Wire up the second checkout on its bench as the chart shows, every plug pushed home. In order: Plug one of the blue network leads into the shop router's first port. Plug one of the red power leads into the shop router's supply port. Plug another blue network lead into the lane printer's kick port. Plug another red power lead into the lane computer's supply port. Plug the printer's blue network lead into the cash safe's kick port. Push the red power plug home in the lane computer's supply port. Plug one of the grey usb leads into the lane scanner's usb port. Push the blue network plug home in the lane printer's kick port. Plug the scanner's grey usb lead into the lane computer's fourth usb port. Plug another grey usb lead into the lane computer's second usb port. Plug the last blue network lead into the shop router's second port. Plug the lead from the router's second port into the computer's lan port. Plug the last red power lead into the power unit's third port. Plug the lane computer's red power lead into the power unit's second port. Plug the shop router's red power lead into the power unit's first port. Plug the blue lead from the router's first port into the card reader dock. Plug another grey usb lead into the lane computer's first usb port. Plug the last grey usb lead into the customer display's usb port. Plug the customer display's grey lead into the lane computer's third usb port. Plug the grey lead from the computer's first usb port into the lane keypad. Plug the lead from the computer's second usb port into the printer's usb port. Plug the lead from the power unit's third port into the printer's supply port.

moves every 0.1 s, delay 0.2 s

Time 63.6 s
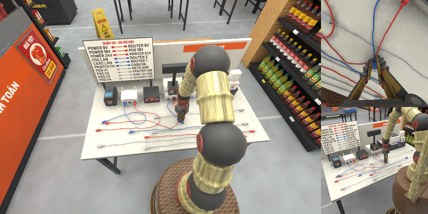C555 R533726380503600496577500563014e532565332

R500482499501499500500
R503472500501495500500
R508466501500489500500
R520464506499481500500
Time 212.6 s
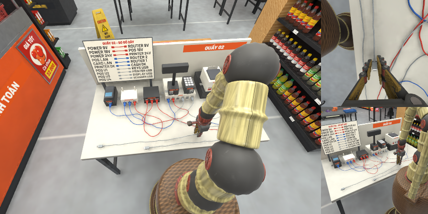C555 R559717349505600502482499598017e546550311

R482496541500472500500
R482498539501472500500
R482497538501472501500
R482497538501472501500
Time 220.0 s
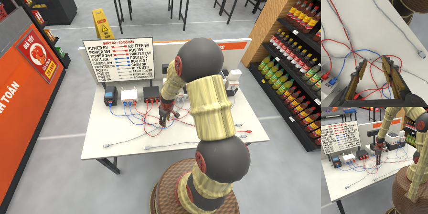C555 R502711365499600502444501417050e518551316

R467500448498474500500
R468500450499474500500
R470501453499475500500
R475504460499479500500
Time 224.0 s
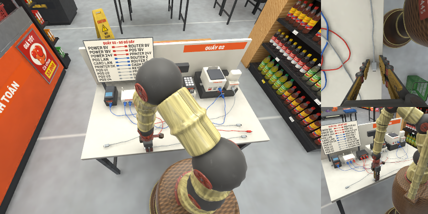C555 R477726328500600501512501401031e495556305

hold
hold
hold
hold
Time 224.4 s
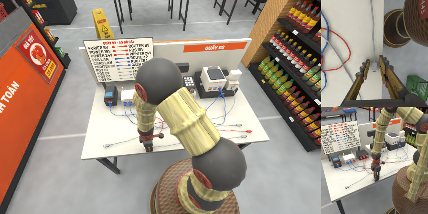C555 R477726328500600500512500401029e495556305

hold
hold
hold
hold
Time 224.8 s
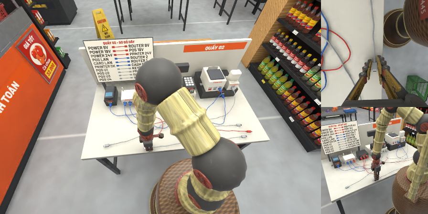C555 R477726328500600500512500401017e495556306

hold
R502490499
R502481500500501501500
R503470505500507501500
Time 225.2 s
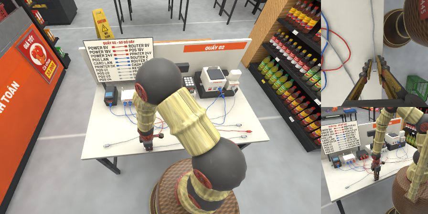C555 R477726328500600500512500401017e495556306

R505462512500513500500
R508461527499520500500
R512464541499526500500
R515468550499528499500
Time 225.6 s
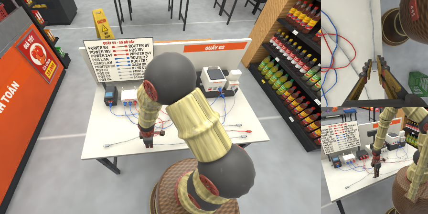C555 R478715330499600501502501400017e502548300

R517471553500529499500
R520477553501529499500
R523482553501529499500
R526487554501529499500
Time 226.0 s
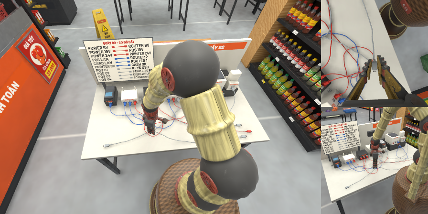C555 R483701350499600499464499407017e511543301

R528492555501529499500
R530496554501529499500
R532498553501529500500
R534499552501528500500
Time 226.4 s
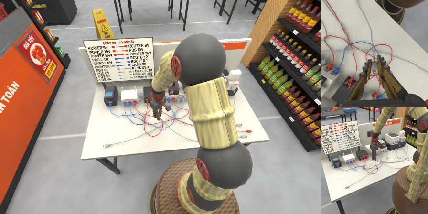C555 R494696373500600500428499430017e516545310

R535501550501528499500
R536503544501527499500
R534505537501524500500
R526506531501516500500
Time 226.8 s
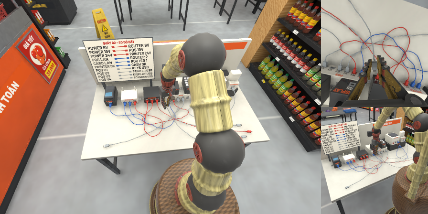C555 R507696394499600500406499466017e522552322

R517506526501507499500
R508505520501502499500
R502503513
R500501506
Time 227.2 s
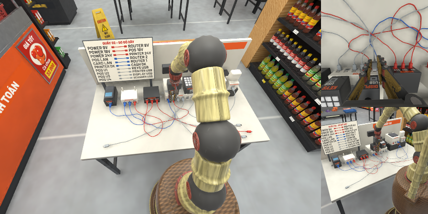C555 R518699408499600500401499490017e526558331

hold
hold
hold
hold
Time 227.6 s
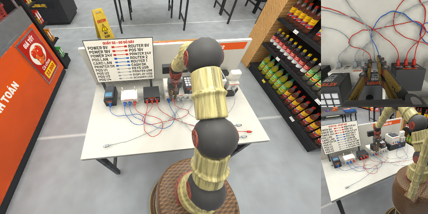C555 R519700412500600500401500490017e527560333

hold
R499498499
hold
R499498499
hold
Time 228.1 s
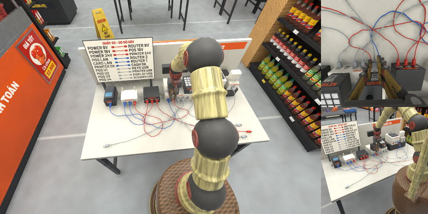C555 R519700412500600500401500490017e526560333

hold
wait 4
R499500504
R499502510
R499502510
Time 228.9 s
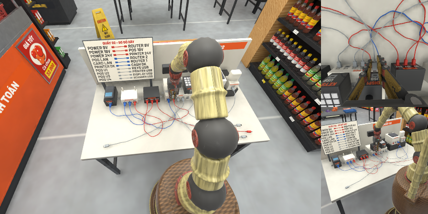C555 R519700412500600500401500490017e526560334

R499499507
R499497505
R499497504
R499498505
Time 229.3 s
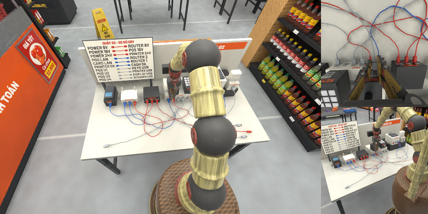C555 R518701416500600500401500490017e526563336

R499498507
R499497509
R499497510
R499497511
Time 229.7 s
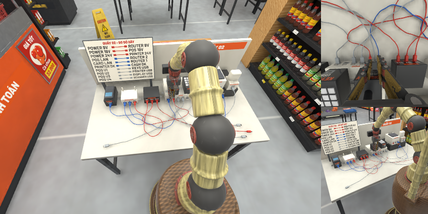C555 R518701419500600499401500490017e526564339

hold
R500498503
R500498499
R500498497
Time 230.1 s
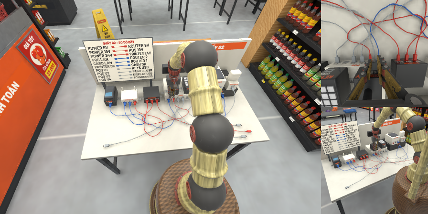C555 R518701421500600498401500490017e525566341

hold
R501498497
hold
hold
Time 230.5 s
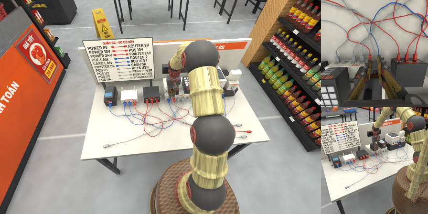C555 R518701419500600500401500490017e526564338

R500497497500501500510
R500497498
hold
hold
hold
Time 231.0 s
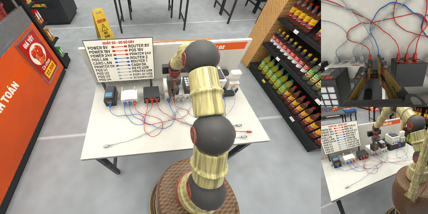C555 R518701419500600501400500491017e526564337

hold
hold
hold
R501493493
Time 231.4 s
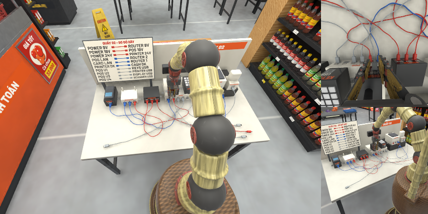C555 R518701419500600501400500491027e526564338

R503486486500500500523
R510479476500503500500
R519479467500507500500
R535487464500512500500
